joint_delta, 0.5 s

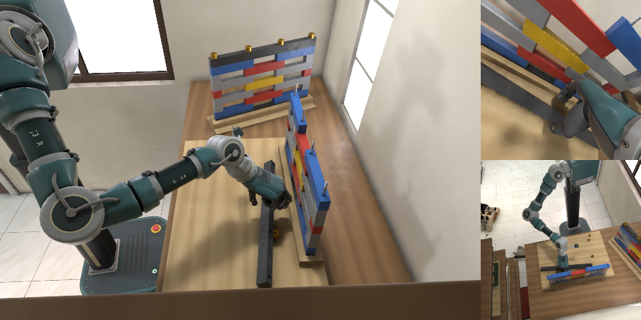R joints 25 51 -38 98 27 -64 52, 562 -298 81, 0 0 -100, 96 -27 0, 52, tips 15 14 125, 24 80 125, 6 80 125, -10 40 66, -21 39 60. Torso joints 769. Base. Camera 417 -797 743, 11 71 -70, 99 -17 -2

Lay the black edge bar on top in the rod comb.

R497497499495495506501501t500500500i500500500m500500500r500500500l501500500 B500500500
